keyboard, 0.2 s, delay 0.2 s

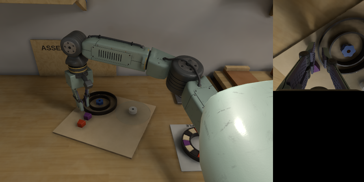R -193 500 630, 0 100 0, 80 0 60, 15. Base. Camera 543, 2 57 82, 100 -3 0

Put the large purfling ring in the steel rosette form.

-
